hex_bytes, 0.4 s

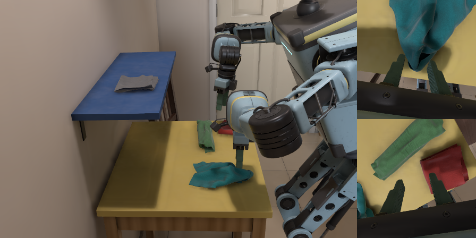R 149 575 1299, -13 99 0, 46 6 88, 45. L 173 639 985, -2 100 0, 13 0 99, 41. Base. Camera 715, -2 44 90, 100 5 0

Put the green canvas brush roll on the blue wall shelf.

95C8D78727C27ACAB28F99108BF7407D380BAE892B800800800
